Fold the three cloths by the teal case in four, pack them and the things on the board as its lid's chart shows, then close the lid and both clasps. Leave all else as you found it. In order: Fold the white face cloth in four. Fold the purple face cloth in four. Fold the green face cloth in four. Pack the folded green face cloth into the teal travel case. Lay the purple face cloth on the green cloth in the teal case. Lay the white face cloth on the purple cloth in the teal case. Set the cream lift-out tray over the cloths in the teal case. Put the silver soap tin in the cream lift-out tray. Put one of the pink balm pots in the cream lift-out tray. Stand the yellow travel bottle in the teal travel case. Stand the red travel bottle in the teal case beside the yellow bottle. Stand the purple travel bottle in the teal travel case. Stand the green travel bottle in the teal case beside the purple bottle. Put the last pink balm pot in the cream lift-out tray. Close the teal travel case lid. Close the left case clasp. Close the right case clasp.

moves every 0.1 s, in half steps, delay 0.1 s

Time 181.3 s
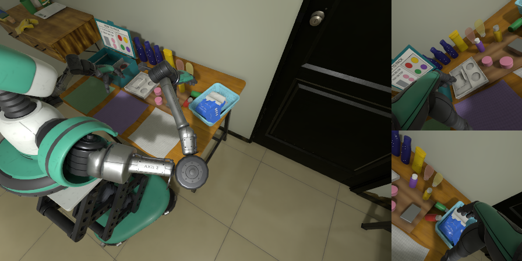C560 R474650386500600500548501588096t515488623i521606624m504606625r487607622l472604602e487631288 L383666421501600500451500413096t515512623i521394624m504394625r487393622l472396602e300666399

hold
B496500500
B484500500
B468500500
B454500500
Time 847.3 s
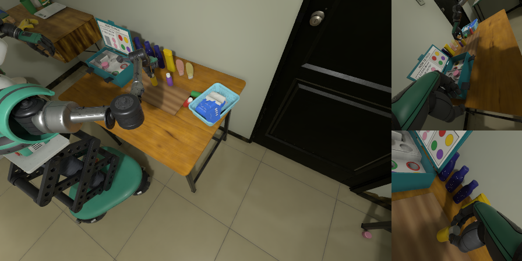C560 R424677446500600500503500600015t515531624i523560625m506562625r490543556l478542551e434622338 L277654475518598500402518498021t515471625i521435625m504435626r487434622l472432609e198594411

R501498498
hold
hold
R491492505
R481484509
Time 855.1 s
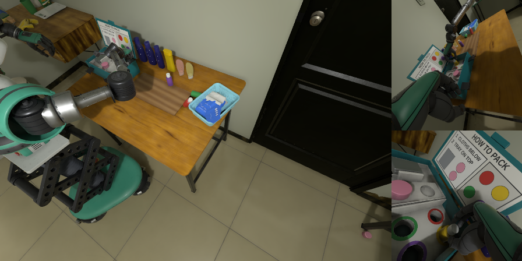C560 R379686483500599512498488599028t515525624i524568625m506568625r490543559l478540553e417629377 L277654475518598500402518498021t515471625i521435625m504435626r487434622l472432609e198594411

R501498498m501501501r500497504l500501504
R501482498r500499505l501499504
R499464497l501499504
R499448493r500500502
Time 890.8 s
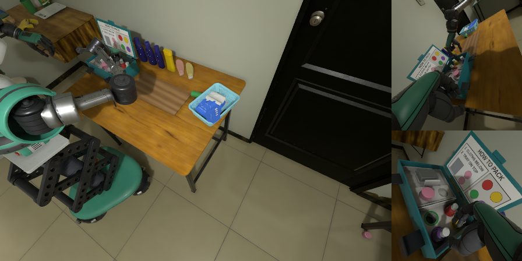C560 R369673466500600500500500600029t515524624i524569625m507568625r490540566l478539560e420630373 L277654475518598500402518498021t515471625i521435625m504435626r487434622l472432609e198594411

R539474484
R514492493
hold
hold
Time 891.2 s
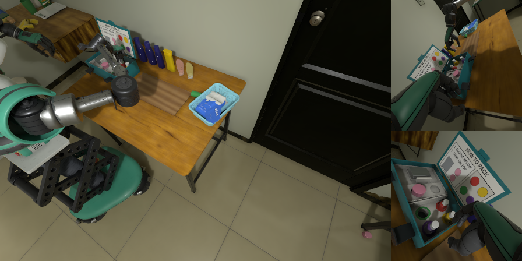C560 R376669464500600500502500600029t515524624i524569625m507568625r490540566l478539560e423628368 L277654475518598500402518498021t515471625i521435625m504435626r487434622l472432609e198594411

R526498489501504498500t500495500i500505500m500506500e512490481
R557496479501508498500t500490500i500510500m500511500
R573496472500510500500t500490500i500510500m500511500
R573498472500508500500
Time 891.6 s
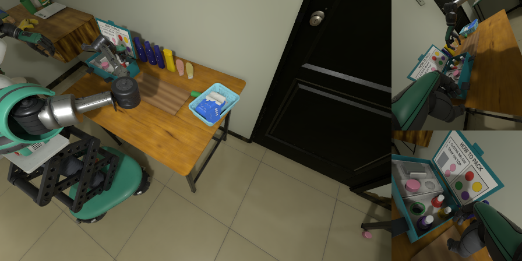C560 R384668461501600500506500600043t515518624i524576625m507576625r490540566l478539560e426627365 L277654475518598500402518498021t515471625i521435625m504435626r487434622l472432609e198594411

R573500472500508500500
R575500471500508500500
R577500472500508500500
R579500473500508500500e515486454
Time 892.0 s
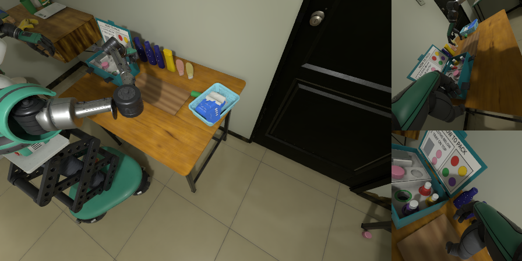C560 R399668455501600500511500599051t515514624i524580625m507580625r490540566l478539560e430626354 L277654475518598500402518498021t515471625i521435625m504435626r487434622l472432609e198594411

R578502470498508499500
R580500471499508497500
R580500471501508498500
R580500471500508500500
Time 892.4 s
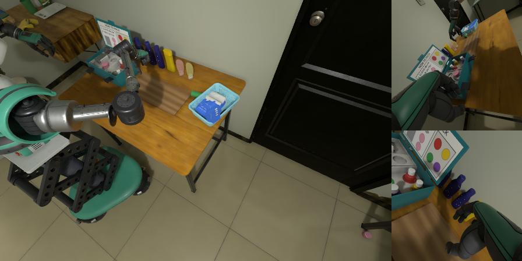C560 R416669449501600500517500599051t515514624i524580625m507580625r490540566l478539560e433624344 L277654475518598500402518498021t515471625i521435625m504435626r487434622l472432609e198594411

R580500471500508500500
R579502473500508500500
R579502473501508498500
R579500473501510498500
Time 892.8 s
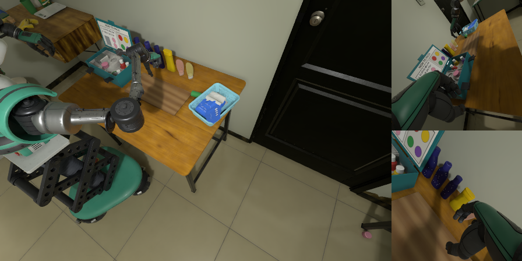C560 R434669443502600500523500597051t515514624i524580625m507580625r490540566l478539560e434623334 L277654475518598500402518498021t515471625i521435625m504435626r487434622l472432609e198594411

R579502473498510499500
R579504473498508499500
R581506473499508497500e501490483
R583506472501508498500
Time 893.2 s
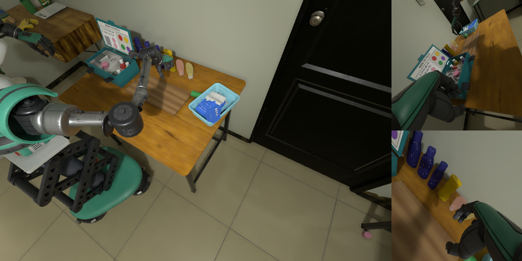C560 R449670438502600499528500596051t515514624i524580625m507580625r490540566l478539560e434623331 L277654475518598500402518498021t515471625i521435625m504435626r487434622l472432609e198594411

R583508474501508498500
R583514472499508497500
R583518474499510497500
R578520475499510497500
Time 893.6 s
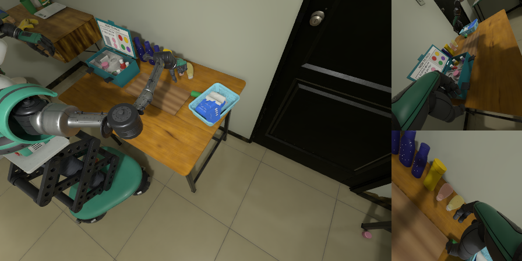C560 R466672432503600499534500594051t515514624i524580625m507580625r490540566l478539560e434622329 L277654475518598500402518498021t515471625i521435625m504435626r487434622l472432609e198594411

R570524478499508497500
R561528480499508497500
R551540482
R541550485501504498500
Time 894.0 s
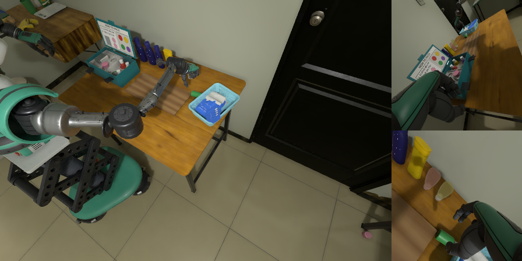C560 R480678428504600498540500592051t515514624i524580625m507580625r490540566l478539560e434624330 L277654475518598500402518498021t515471625i521435625m504435626r487434622l472432609e198594411

R529550488
R519544491
R508526497
hold
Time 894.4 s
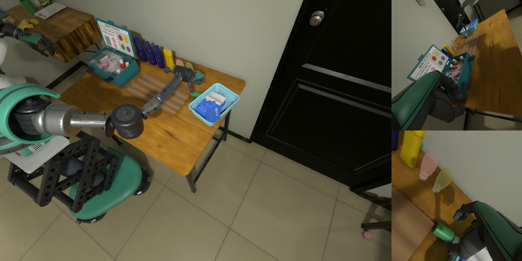C560 R486688425505600498541500591051t515514624i524580625m507580625r490540566l478539560e434627332 L277654475518598500402518498021t515471625i521435625m504435626r487434622l472432609e198594411

hold
hold
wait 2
R500504500
R502508501
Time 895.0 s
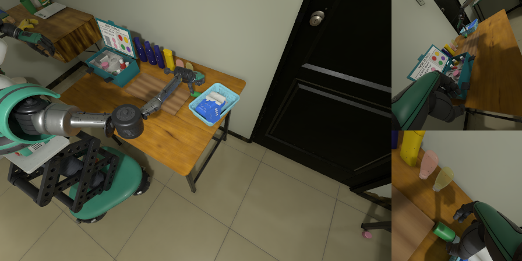C560 R486688426505600498541500591051t515514624i524580625m507580625r490540566l478539560e433627332 L277654475518598500402518498021t515471625i521435625m504435626r487434622l472432609e198594411

R502512501
R502512501
R502512501
R501510503
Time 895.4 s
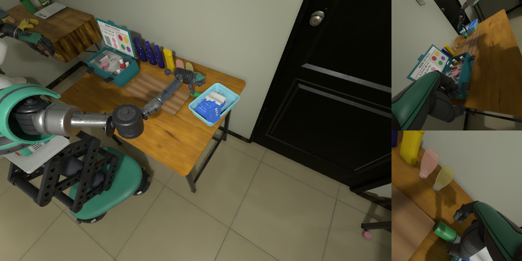C560 R486690426505600498541500591051t515514624i524580625m507580625r490540566l478539560e433628333 L277654475518598500402518498021t515471625i521435625m504435626r487434622l472432609e198594411

R501510503501502503500
R501510503
R502510501e499496506
R502510501
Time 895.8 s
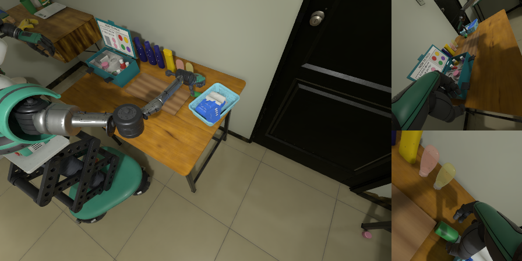C560 R487693426504600498541500591051t515514624i524580625m507580625r490540566l478539560e433629334 L277654475518598500402518498021t515471625i521435625m504435626r487434622l472432609e198594411

R502510501
R501514498
R500512500
R500512500
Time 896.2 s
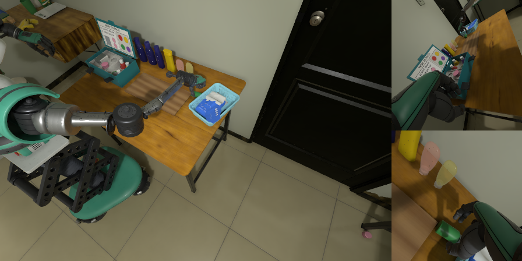C560 R487695426504600498542500591051t515514624i524580625m507580625r490540566l478539560e433629335 L277654475518598500402518498021t515471625i521435625m504435626r487434622l472432609e198594411

R498512499
R500510500
R500510500
R500512500
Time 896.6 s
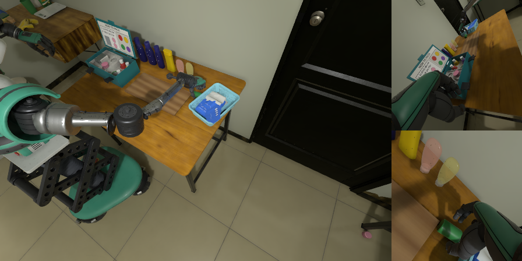C560 R487698426504600498541500591051t515514624i524580625m507580625r490540566l478539560e433630336 L277654475518598500402518498021t515471625i521435625m504435626r487434622l472432609e198594411

R501512498
R500510500
R500510500
R500512500
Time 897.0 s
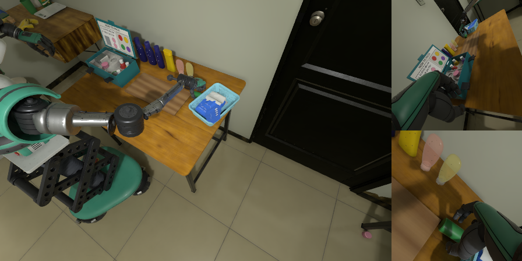C560 R487700426504600498542500591051t515514624i524580625m507580625r490540566l478539560e432631336 L277654475518598500402518498021t515471625i521435625m504435626r487434622l472432609e198594411

R500508500
hold
hold
Rt500504500i500497500m500497500
Rt500510500i500491500m500492500
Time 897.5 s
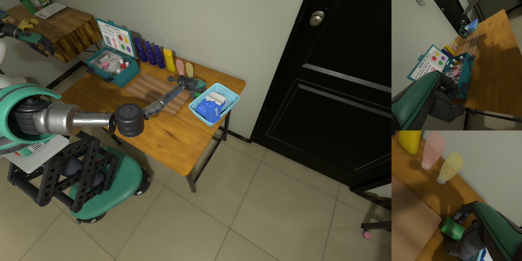C560 R487702426504600498542500591051t515514624i524580625m507580625r490540566l478539560e432632337 L277654475518598500402518498021t515471625i521435625m504435626r487434622l472432609e198594411

Rt500512500i500488500m500489500
Rt500510500i499489500m500489500
Rt501507499i499497499m500497499r500500499l501500499
Rt502519495i498492498m499493497r500500497l501500497
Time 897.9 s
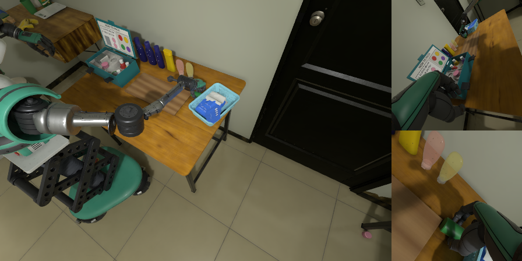C560 R487702426504600498542500591031t515524624i524569625m507570625r490540566l478539560e432632337 L277654475518598500402518498021t515471625i521435625m504435626r487434622l472432609e198594411

Rt503531489i498487496m499488495
Rt503530489i498484496m499486495r500500497l501500497
Rt503530489i498481495m500484495r500500497l501500497
hold
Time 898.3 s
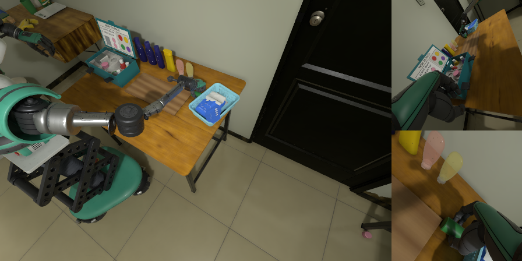C560 R487702426504600498542500591027t515528623i523570625m506570624r490540563l479539557e432632337 L277654475518598500402518498021t515471625i521435625m504435626r487434622l472432609e198594411

Ri499482495r500500497l500500498
Rt502528490i499485495m499487495r500501497l500500498
Rt502524492i499487496m499489496l500500498
Rt501521493i499489497m499491496r500501498l500501498
